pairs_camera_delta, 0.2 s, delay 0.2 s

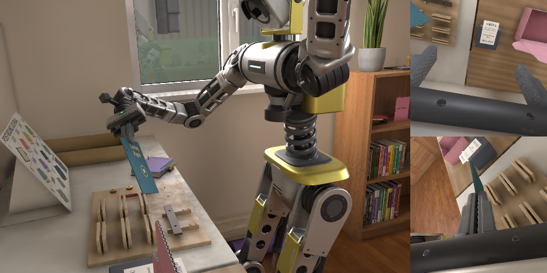R -218 12 991, 23 65 -73, -89 45 12, 2. L -66 -196 618, 4 96 27, 26 25 -93, 110. Base. Camera 504, -4 -96 -27

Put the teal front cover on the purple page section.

R: position x=-7 y=-11 z=+117 rotation rx=-9.8 ry=+20.6 rz=-12.0 grip=-2 | L: position x=+0 y=+0 z=+0 rotation rx=-0.1 ry=+0.0 rz=+0.0 | base forward=+0 left=+0 turn_left=+0.0
